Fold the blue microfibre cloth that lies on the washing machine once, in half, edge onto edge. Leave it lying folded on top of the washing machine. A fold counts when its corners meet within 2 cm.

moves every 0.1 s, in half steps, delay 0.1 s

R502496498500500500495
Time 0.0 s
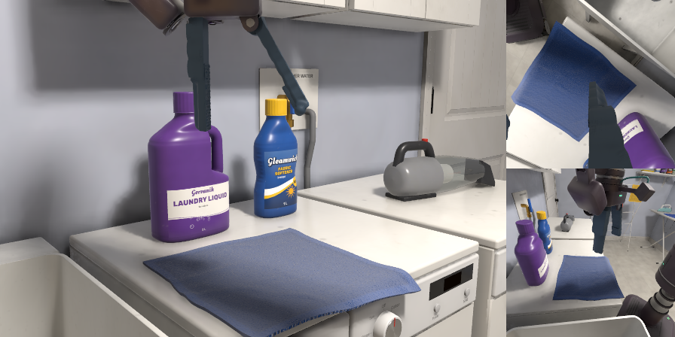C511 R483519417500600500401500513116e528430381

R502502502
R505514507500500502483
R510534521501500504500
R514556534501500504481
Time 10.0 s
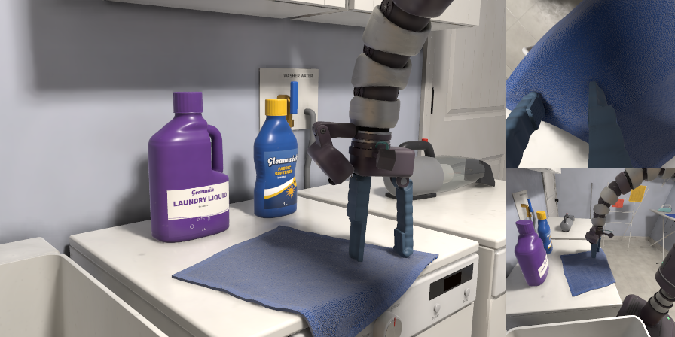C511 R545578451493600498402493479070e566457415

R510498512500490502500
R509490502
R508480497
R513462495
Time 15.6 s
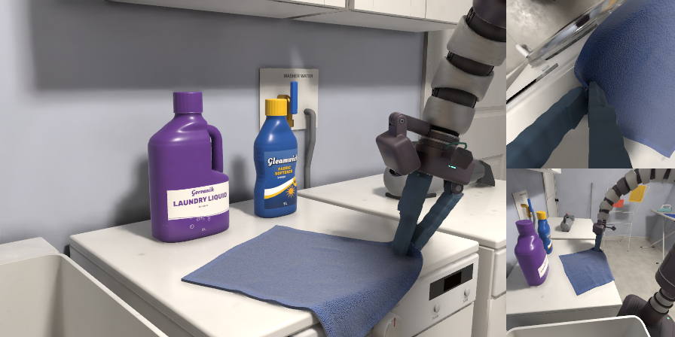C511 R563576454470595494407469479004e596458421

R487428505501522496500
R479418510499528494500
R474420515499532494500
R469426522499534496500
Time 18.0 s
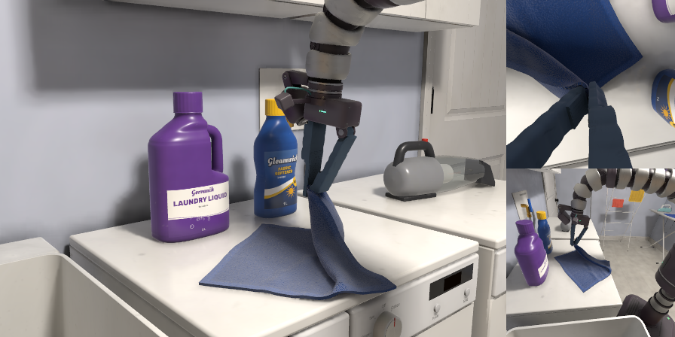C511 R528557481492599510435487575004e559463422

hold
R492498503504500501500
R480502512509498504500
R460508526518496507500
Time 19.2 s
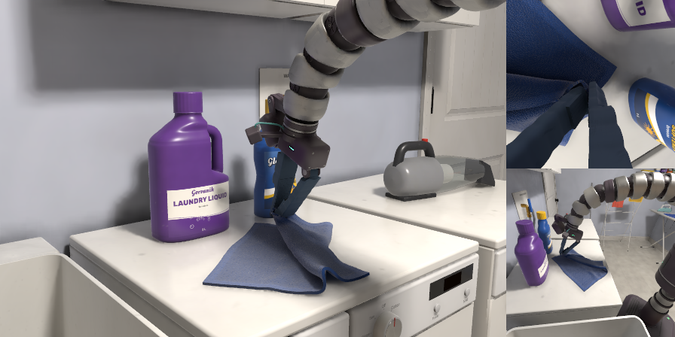C511 R512571492483593532454464581004e552472420

R496510503503510504500
hold
hold
R502496500
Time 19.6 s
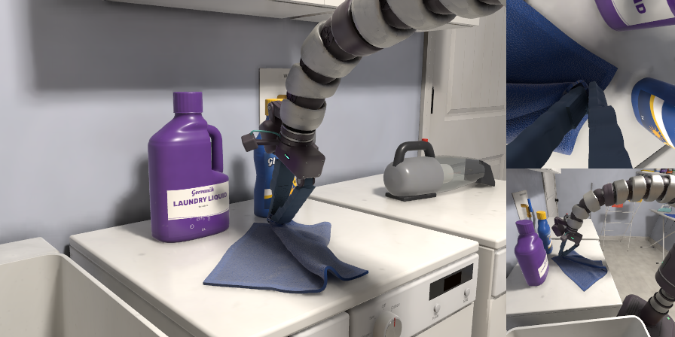C511 R511574493483593533459463583004e550475420

hold
hold
hold
hold
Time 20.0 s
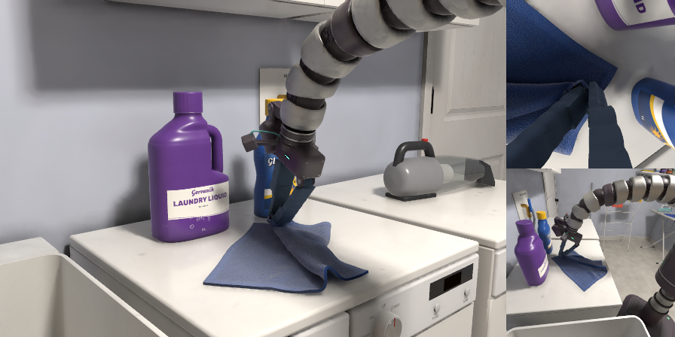C511 R511574493483593533459463583004e550475420

R502494500
hold
hold
hold
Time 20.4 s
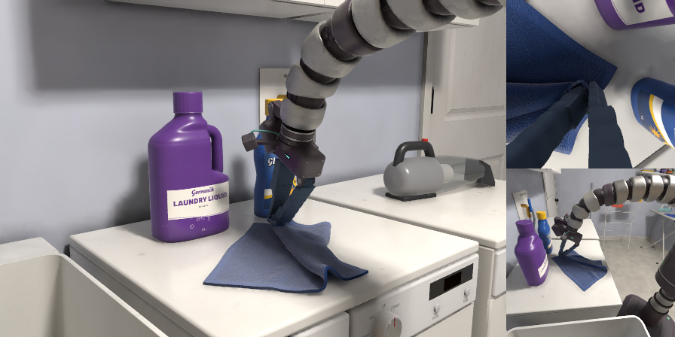C511 R511574493483593533459463583004e550475420

R494496501503500504500
R486496503505500505500
R484496503507500505500
R486496501505502503512
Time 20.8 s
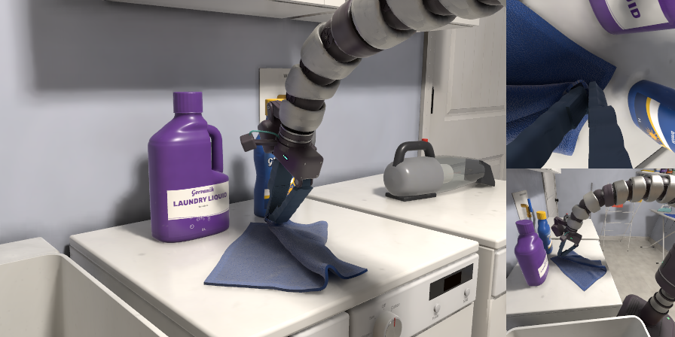C511 R509574494481592535459460582004e550476420

R494496499503502504500
hold
hold
R502494498500500500507
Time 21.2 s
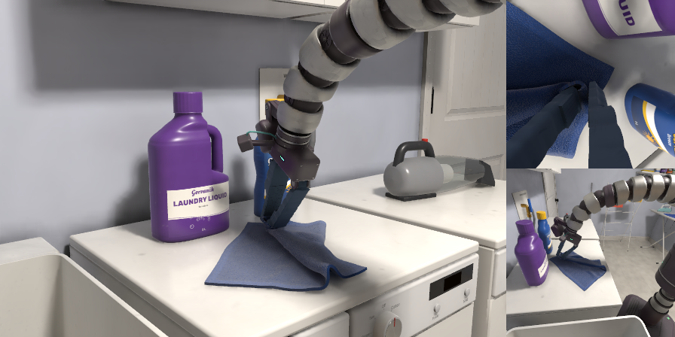C511 R508573494480591537461458582016e550475419

R500486498
R500472498500500500508
R502446498502498500500
R503430493502494500504
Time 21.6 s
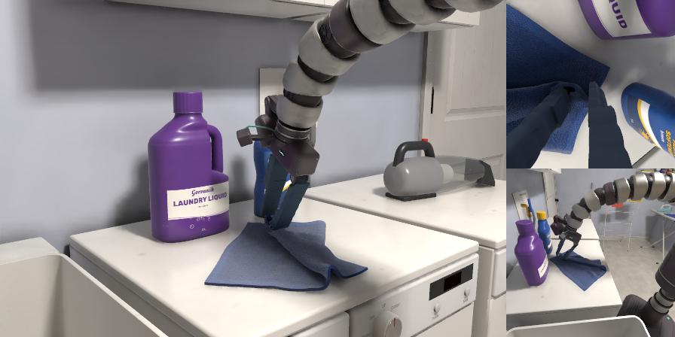C511 R508568495480590538460457581031e550471418

R513448471499484496500
R523474447494472491505
R528496432492468489500
R528498434492468489504
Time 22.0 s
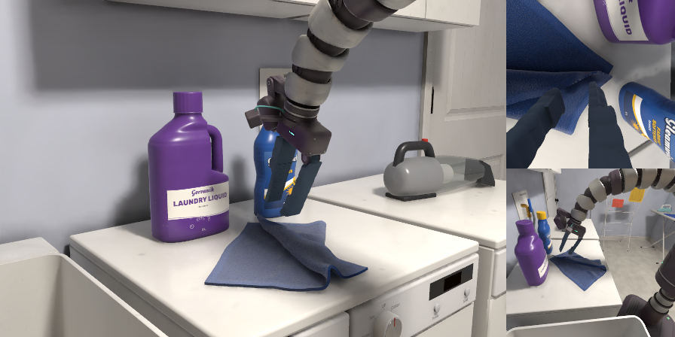C511 R511562487479592533447461575040e552462416

R530500429490466488500
R530500429490464488504
R532500429490466488500
R530500429490466488505
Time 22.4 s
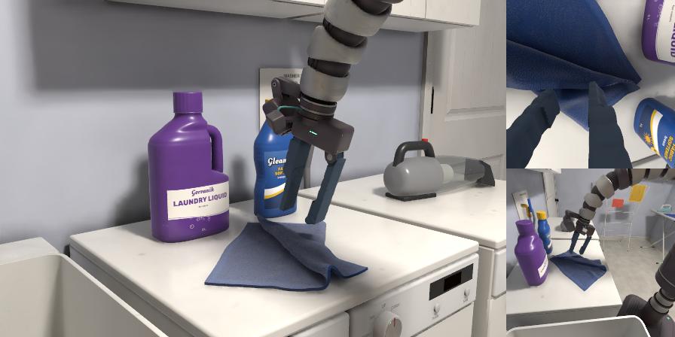C511 R518562470480595522425470559048e556452411

R530500429492466487500
R530498431492466487504
R530498431490466488500
R532502431490468488504
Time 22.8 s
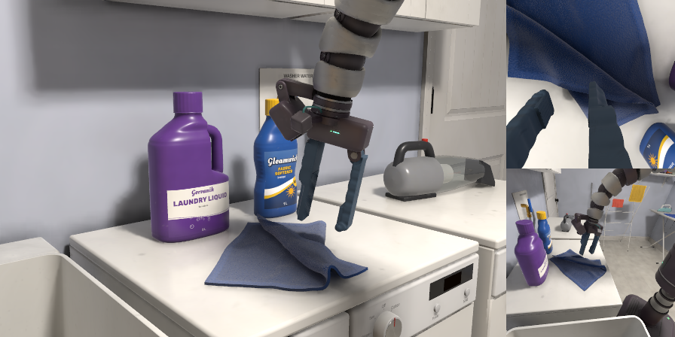C511 R523563458483598514412479542057e557448407

R530500433492468487500
R528496440492470487500
R525500447492474489500
R520500456492480491503
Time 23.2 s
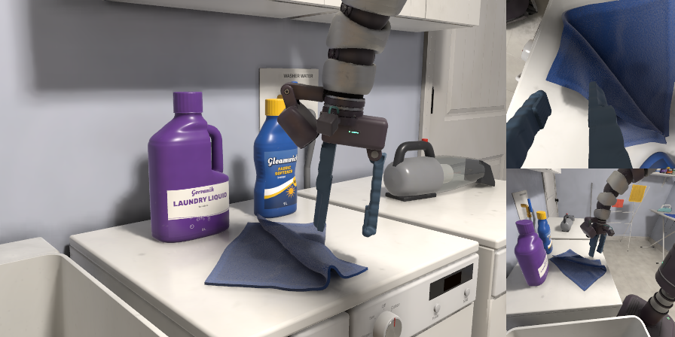C511 R530563443489599505403489521061e557443402

R515498469495486495500
R509498482495492497500
R504498491498496498500
hold
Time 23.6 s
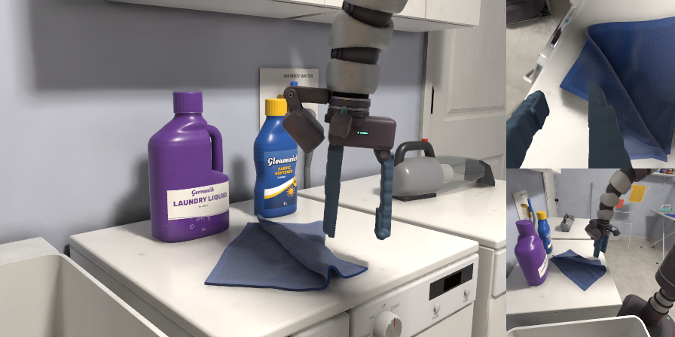C511 R531564439492600502401492514064e557443401

R502496498
hold
hold
hold
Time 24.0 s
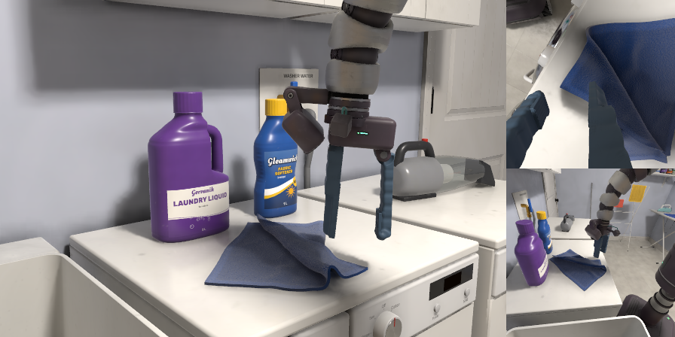C511 R531564439492600502401492513064e556443401

hold
hold
R502498498
hold
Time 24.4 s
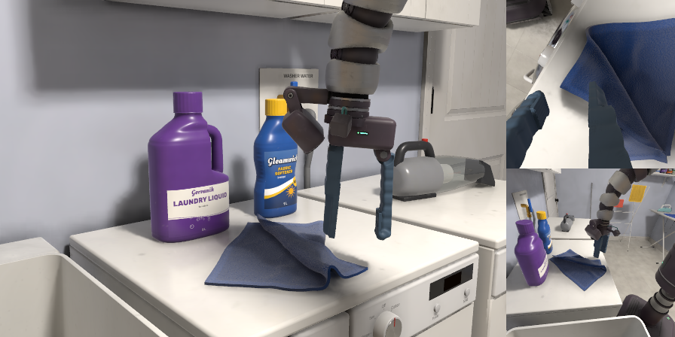C511 R531564439492600502401492513064e556443401

hold
hold
R496506499
R489518498500498500500
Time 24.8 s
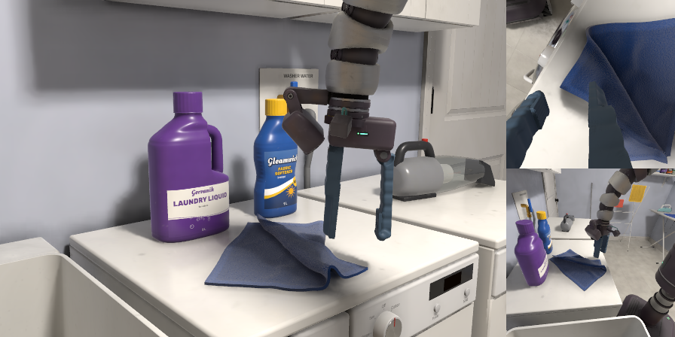C511 R531564439492600502401492513064e556443401

R483536497500496500500
R480546500500496502500
R482544499
R489532498502498502500
